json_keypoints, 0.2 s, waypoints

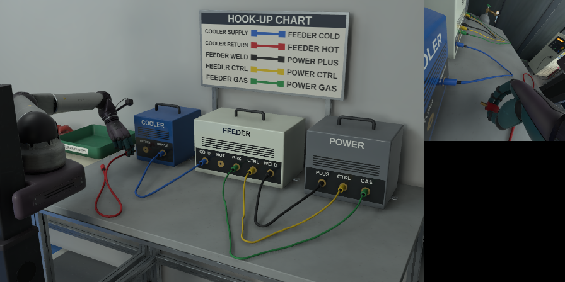R 588 129 903, 17 -10 -98, -49 -87 0, 13, tips 15 32 124, 24 60 125, 7 61 125, -10 43 56, -22 42 51. Base. Camera -820 -1113 1547, 81 49 -31, 51 -86 -2
{"arm": {"points": [567.7, 140.2, 1020.7, 596.5, 142.9, 903.1, 580.4, 114.1, 903.1], "thumb": [14.9, 32.2, 123.8], "index": [24.2, 59.5, 125.0], "middle": [7.2, 60.9, 125.3], "ring": [-10.0, 43.3, 55.7], "little": [-21.7, 41.5, 50.6]}, "base": [0.0, 0.0, 0.000]}

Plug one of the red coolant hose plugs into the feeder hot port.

{"arm": {"points": [574.7, 90.8, 1029.5, 599.9, 87.8, 911.7, 589.4, 70.3, 911.7], "thumb": [19.3, 54.8, 115.5], "index": [22.0, 48.9, 121.3], "middle": [5.8, 48.4, 119.7], "ring": [-10.4, 42.9, 55.7], "little": [-21.2, 41.3, 50.9]}}
